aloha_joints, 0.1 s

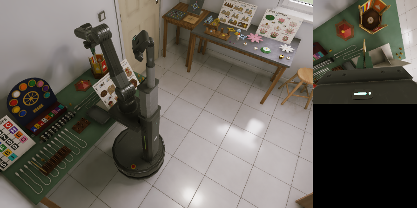R joints 13 30 75 0 75 8, 538 -178 355, 0 1 -100, -37 -93 0, 3. Torso joints 506. Base. Camera -686 750 1469, 33 -53 -78, -84 -54 1
[0.229, 0.525, 1.315, 0.005, 1.306, 0.144, 0.03, 0.506, 0.000, 0.000, 0.000]

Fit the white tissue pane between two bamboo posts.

[0.324, 0.609, 1.175, 0.000, 1.355, 0.077, 0.00, 0.506, 0.000, 0.000, 0.000]
